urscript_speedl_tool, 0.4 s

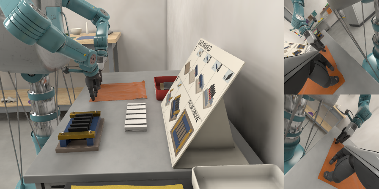R -224 368 1026, 0 100 0, 9 0 100, 16, tips 15 26 124, 16 69 125, 6 43 74. L -231 369 1204, 0 100 0, -7 0 100, 11, tips 15 -29 124, 15 -65 125, 6 -44 69. Base. Camera 383, -1 34 94, 100 3 0

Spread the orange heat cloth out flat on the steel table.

speedl(in_tool([0.040, -0.005, 0.000, 0.00, 0.00, 0.03]), a=5) # right
rq_move(204) # right
set_thumb([0.000, -0.003, 0.000]) # right
set_index([0.000, 0.000, 0.000]) # right
set_middle([0.000, 0.000, 0.000]) # right
speedl(in_tool([0.030, 0.003, -0.001, 0.01, -0.01, 0.02]), a=5) # left
rq_move(225) # left
set_thumb([0.000, 0.000, 0.000]) # left
set_index([0.000, 0.000, 0.000]) # left
set_middle([0.001, 0.000, 0.005]) # left
set_base([0.000, 0.000, 0.000])
